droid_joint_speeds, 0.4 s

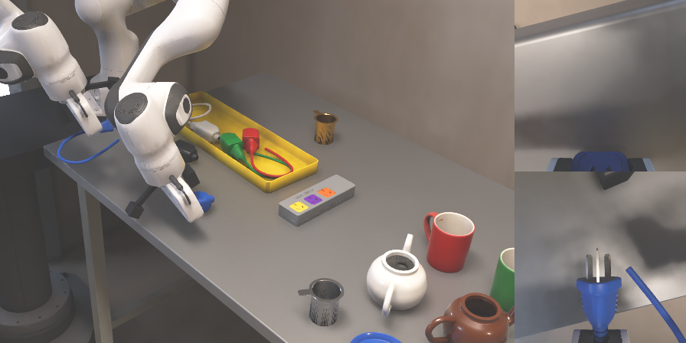R joints 7 19 41 131 0 18 -37, 440 95 123, 5 36 -93, 99 -14 0, 10. L joints 158 -62 -122 89 -74 79 -40, 703 179 25, 4 37 -93, -99 11 0, 42. Camera 1733 -436 861, -67 52 -53, 60 80 4

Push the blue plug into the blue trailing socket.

[0.00, 0.00, 0.00, 0.00, 0.00, 0.00, 0.00, 1.00, 0.01, -0.01, -0.01, 0.01, 0.00, 0.00, 0.07, 0.28]
